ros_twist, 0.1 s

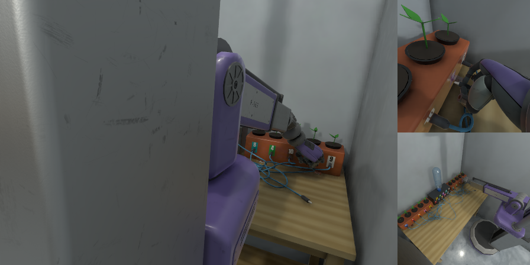R 763 -229 35, 40 1 -92, -5 -100 -3, 0, tips 16 37 105, 21 57 103, 7 32 69, -8 29 62, -18 31 56. Base. Camera -294 -174 444, 89 35 -30, 38 -92 5

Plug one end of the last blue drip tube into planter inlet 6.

twist: {linear: {x: 0.031, y: -0.004, z: 0.002}, angular: {x: 0.00, y: 0.00, z: 0.00}}
gripper: {position: 0.000}
thumb: {thumb_x: 0.000, thumb_y: 0.000, thumb_z: 0.000}
index: {index_x: 0.000, index_y: 0.000, index_z: 0.000}
middle: {middle_x: 0.000, middle_y: 0.000, middle_z: 0.000}
ring: {ring_x: 0.000, ring_y: 0.000, ring_z: 0.000}
little: {little_x: 0.000, little_y: 0.000, little_z: 0.000}
cmd_vel: {linear: {x: 0.000, y: 0.000}, angular: {z: 0.00}}
